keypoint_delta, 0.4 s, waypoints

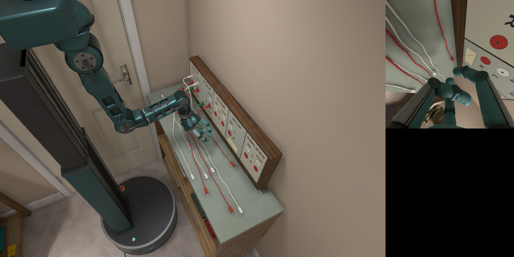R 50 907 694, 68 65 -35, 57 -76 -30, 25, tips 0 30 107, 14 8 152, -14 8 152. Base. Camera 1864, -2 77 64, 100 2 0

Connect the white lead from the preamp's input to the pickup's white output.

R545534448456498445435504429t500500500i500500500m500500500
